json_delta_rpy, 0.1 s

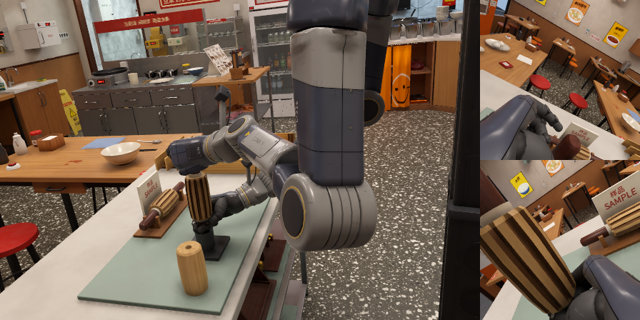R 483 22 82, 9 94 -34, 100 -9 0, 0, tips 17 36 122, 17 50 123, 6 46 61, -10 44 55, -22 42 51. L 486 4 279, 54 -73 -42, -81 -59 0, 27, tips 15 -18 124, 15 -75 125, 7 -44 74, -10 -40 66, -21 -39 60. Base. Camera -44 722 581, 45 -82 -36, -89 -44 -12

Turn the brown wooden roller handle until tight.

{"left": {"position": {"x": 0.4, "y": -0.9, "z": -0.3}, "grip": 0.23, "thumb": {"thumb_x": -0.5, "thumb_y": -3.3, "thumb_z": 0.0}, "index": {"index_x": -0.1, "index_y": 5.2, "index_z": 0.0}}}
